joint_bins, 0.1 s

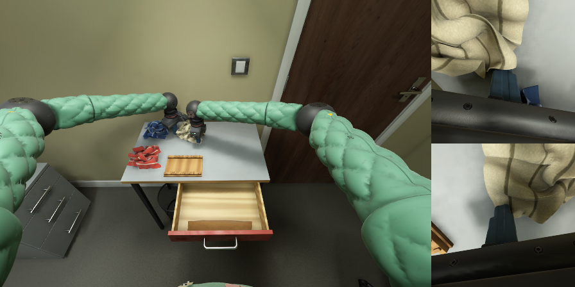R joints 74 13 -97 75 77 -76 -15, 838 96 814, 0 0 -100, 98 -18 0, 0. L joints 79 35 -103 76 85 -69 -82, 902 235 817, 0 0 -100, -82 58 0, 0. Torso joints 758. Base. Head 0 46. Camera 148 3 1517, 69 0 -73, 0 -100 0

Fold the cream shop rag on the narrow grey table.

128 128 128 128 128 128 128 8 128 128 128 128 128 128 128 0 128 128 128 128 128 128
